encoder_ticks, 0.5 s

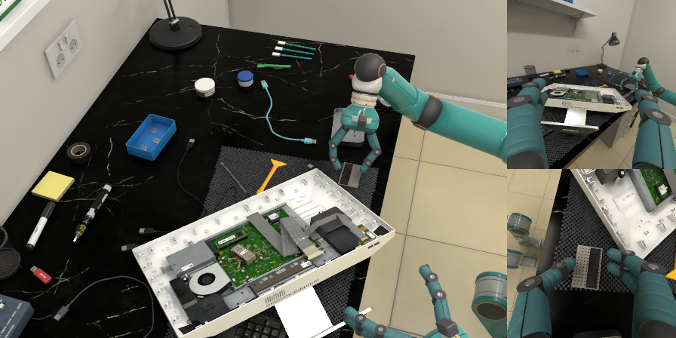R joints 107 53 -13 94 -84 109 -129, 582 -108 45, 2 57 -82, 98 17 14, 46, tips 0 -32 145, 12 31 146, -12 31 146. L joints 43 80 77 112 -64 79 -89, 438 375 279, 75 -66 -7, -66 -75 3, 126, tips 0 75 145, 12 -74 147, -12 -74 147. Torso joints 133. Camera 456 903 1115, 24 -64 -73, -95 -30 -5
3264,2649,1896,3121,1088,3288,580,46,0,-32,145,12,31,146,-12,31,146,2533,2959,2923,3319,1316,2941,1039,126,0,75,145,12,-74,147,-12,-74,147,133

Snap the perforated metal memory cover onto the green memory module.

3233,2697,1849,3143,1120,3222,554,46,0,-32,145,12,31,146,-12,31,146,2533,2959,2923,3318,1316,2941,1039,126,0,75,145,12,-74,147,-12,-74,147,133
